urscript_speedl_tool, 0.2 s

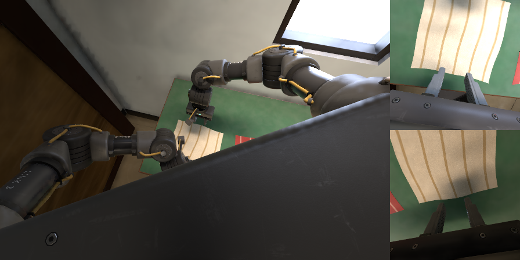R 24 761 386, 1 100 0, -95 1 32, 39. L -45 760 188, 9 96 26, 95 0 -32, 40. Base. Head -20 66. Camera 862, 0 91 41, 100 0 0

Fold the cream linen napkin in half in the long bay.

speedl(in_tool([-0.011, -0.001, 0.149, 0.00, 0.00, 0.00]), a=5) # right
rq_move(166) # right
speedl(in_tool([-0.019, 0.000, 0.153, 0.00, -0.35, 0.00]), a=5) # left
rq_move(162) # left
set_base([0.000, 0.000, 0.00])
set_head([0.00, 0.00])
